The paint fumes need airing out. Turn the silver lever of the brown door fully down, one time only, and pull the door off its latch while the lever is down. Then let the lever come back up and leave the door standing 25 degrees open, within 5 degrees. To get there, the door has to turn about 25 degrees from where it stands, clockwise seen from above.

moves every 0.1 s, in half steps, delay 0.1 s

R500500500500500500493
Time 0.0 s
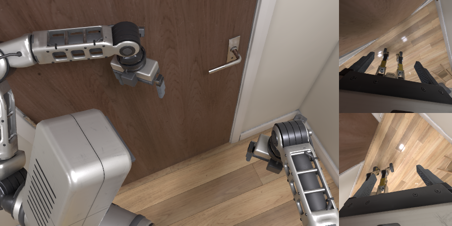C563 R549719316500600500592500461110e555660244 L463699368500600500592500461110e393638354

R502504504509502502500 L504496493
R504510511519506506494 L511488481
R507514516528508508500 L518480470
R509514521533510510493 L520478464
R508516525535512512500 L521476460
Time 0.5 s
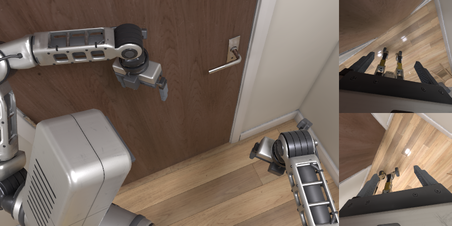C563 R550722319496599515590511457089e556666239 L466696364500600500592500461110e395637352

R506514526535512514494 L524472457
R506514526535510514500 L528470453
R505514528534510513493 L527470450e526482470
R502514531534512513500 L529468448e527480468
R501514535534514513494 L530466447e529484469
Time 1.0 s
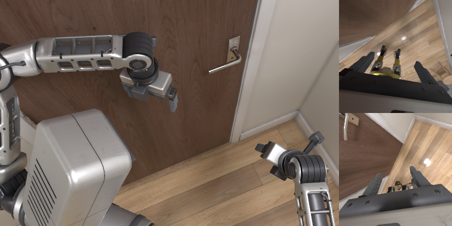C563 R551725326486587547582537456077e557688230 L473688351500600500592500461110e401633346

R501514538534512516500 L530466447e530494478
R499512541533512517493 L530466447e531502485
R496512547533514517500 L530466447
R493512552531514519493 L529468448
R489512559529512522500 L527470450
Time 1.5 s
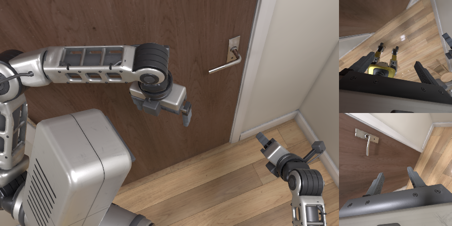C563 R550729338482566573569562461056e554703227 L482678337500600500592500461110e409631340

R487512568527512523500e505524528 L528470453
R480512578525512526500e492582549 L525472458
R470512590521510528500e480614572 L523476461
R461510598514508530500e478598590 L520480464
R454508600506504529500 L516482469
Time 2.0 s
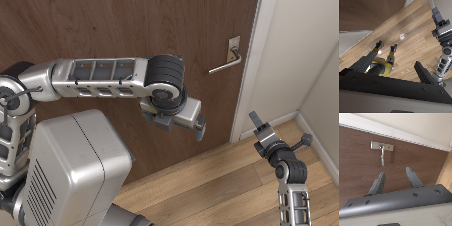C563 R544732359477543587547583471057e552719237 L489671325500600500592500461110e417629331

R452508599499502528500 L511486478
R449506599493500526500
R448506598489496525500
R446504596486494525500
R450502583486494522500
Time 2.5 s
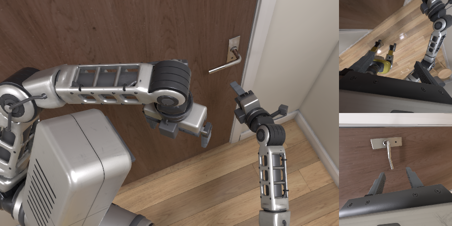C563 R530734385466539585525591468057e545732266 L491669321500600500592500461110e421629328

R459500563487494518500
R476500537491496511500
R491500516
R500502503497500500500
hold
